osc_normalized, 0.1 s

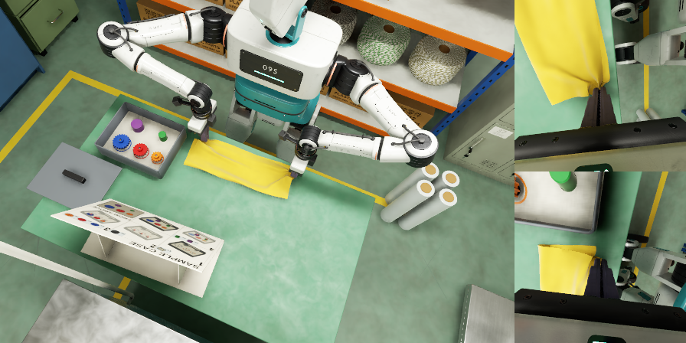R 286 -172 15, 0 0 -100, -100 0 0, 2. L 281 193 15, 0 0 -100, -100 0 0, 2. Base. Camera 858 182 1171, -41 -9 -91, -39 92 8

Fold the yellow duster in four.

[0.052, -0.005, 0.080, 0.002, -0.007, 0.017, 1.00, 0.038, -0.002, 0.075, -0.006, -0.010, 0.022, 1.00, 0.000, 0.000, 0.000]
